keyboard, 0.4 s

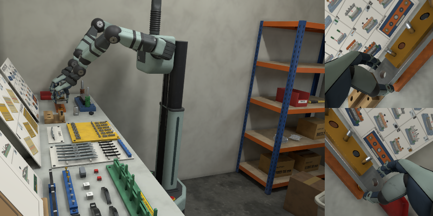R -615 406 1681, -1 100 1, -87 0 -50, 44, tips 14 10 105, 20 67 105, 6 66 105, -8 36 47. L -531 408 1492, 0 100 1, 95 0 32, 44, tips 12 -9 105, 20 -67 105, 5 -65 106, -8 -37 47. Base. Camera 470, 2 26 97, 100 -8 0

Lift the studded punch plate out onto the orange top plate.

R> f5 x15 L> f4 s1 x15
